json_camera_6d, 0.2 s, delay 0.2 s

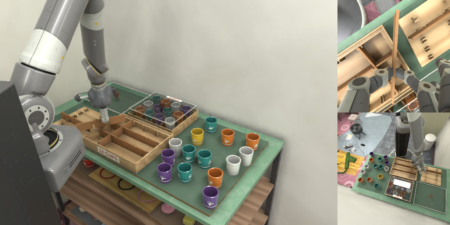R -280 24 1354, -2 73 68, -29 -66 69, 0, tips 0 -11 175, 30 100 174, 0 11 177, -30 100 174. Base. Camera 835, -5 -85 -52
{"arm": {"position": [-0.280, 0.024, 1.354], "rotation": [-0.956, 0.189, -0.225, -0.293, -0.657, 0.695], "gripper": 0.000, "thumb": [0.000, -0.011, 0.175], "index": [0.030, 0.100, 0.174], "middle": [0.000, 0.011, 0.177], "ring": [-0.030, 0.100, 0.174]}, "base": [0.000, 0.000, 0.000]}

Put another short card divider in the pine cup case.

{"arm": {"position": [-0.213, 0.036, 1.333], "rotation": [-0.791, 0.349, -0.503, -0.610, -0.521, 0.598], "gripper": 0.000, "thumb": [0.000, 0.009, 0.165], "index": [0.030, 0.096, 0.176], "middle": [0.000, -0.019, 0.160], "ring": [-0.030, 0.096, 0.176]}, "base": [0.000, 0.000, 0.000]}
